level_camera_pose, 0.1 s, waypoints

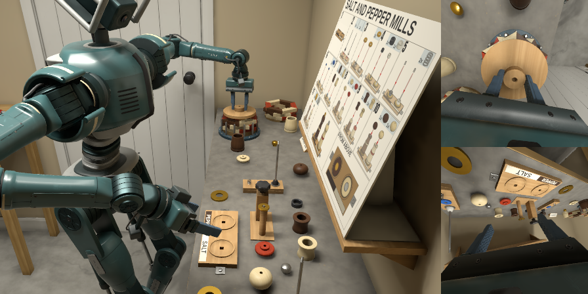R -41 517 652, 67 62 41, -53 1 85, 94. L 79 543 1438, 0 100 0, -97 0 23, 43. Base. Camera 662, 0 45 89, 100 0 0
R490629413567562541447501585094 L520636609500600500403500523043 B500500500

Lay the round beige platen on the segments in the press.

L520639610500600500403500523033
